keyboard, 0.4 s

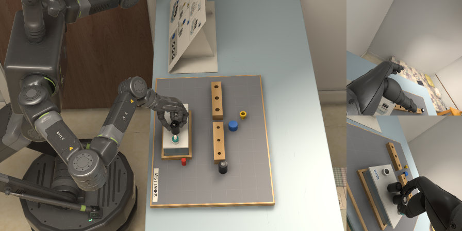R -98 1521 1196, 16 94 -31, 90 -1 43, 24, tips 15 26 124, 24 66 125, 6 65 125, -10 43 56, -22 42 51. L -22 1222 1636, 22 24 -94, -97 -5 -24, 96, tips 15 12 123, 21 -106 124, 4 -106 125, -13 -107 122, -28 -104 102. Base. Camera 1637, -5 77 63, 100 7 0

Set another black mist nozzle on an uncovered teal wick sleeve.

R> z2 thumb -1 -13 3 index 1 7 1 middle 0 8 1
